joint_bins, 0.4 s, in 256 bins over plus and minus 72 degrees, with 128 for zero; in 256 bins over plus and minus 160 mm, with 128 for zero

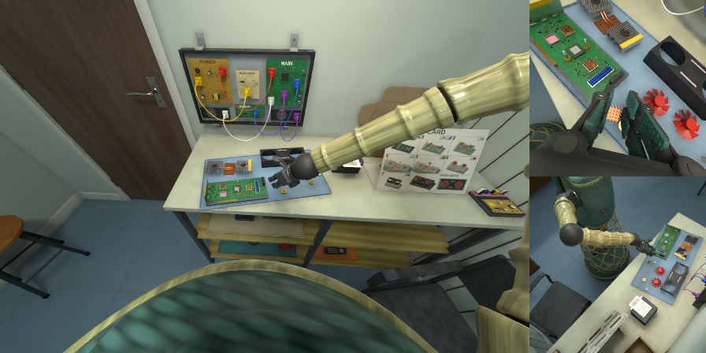R joints 121 17 44 124 -134 -25 -98, 627 111 102, 34 48 -81, 82 -58 0, 22. Torso joints 716. Camera 127 21 680, 65 18 -74, 27 -96 0

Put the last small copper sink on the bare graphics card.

121 111 144 125 135 100 152 45 128
